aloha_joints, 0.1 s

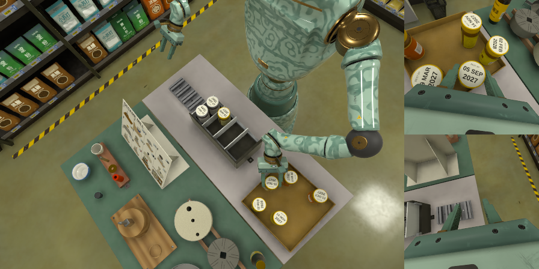R joints 34 86 -60 132 44 -58 -96, 411 -366 217, 64 0 -77, 1 -100 0, 50. L joints 71 52 -111 104 53 -95 -25, 456 382 99, 43 51 -74, 76 -65 -1, 55. Torso joints 430. Base. Camera 656 395 1173, -11 -33 -94, -76 64 -13
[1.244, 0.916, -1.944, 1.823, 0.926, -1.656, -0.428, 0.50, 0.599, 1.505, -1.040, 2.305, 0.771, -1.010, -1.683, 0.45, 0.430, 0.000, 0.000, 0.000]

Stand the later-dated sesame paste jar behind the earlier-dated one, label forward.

[1.308, 0.981, -1.921, 1.945, 0.965, -1.720, -0.475, 0.43, 0.598, 1.506, -1.041, 2.304, 0.768, -1.007, -1.682, 0.45, 0.430, 0.000, 0.000, -0.001]
